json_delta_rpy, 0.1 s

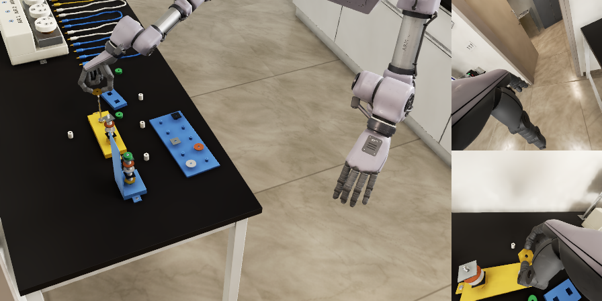R 454 -561 139, 34 27 -90, 49 -87 -7, 14, tips 16 26 108, 22 65 110, 5 44 68, -11 41 60, -27 39 55. L 494 296 315, 0 0 -100, -100 0 0, 96, tips 15 12 123, 26 -105 124, 5 -106 125, -16 -106 122, -40 -102 103. Base. Camera 1436 496 1285, -62 -36 -70, -55 83 5

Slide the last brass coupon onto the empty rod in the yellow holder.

{"right": {"position": {"x": 0.8, "y": 0.3, "z": -2.1}, "grip": 0.11}}
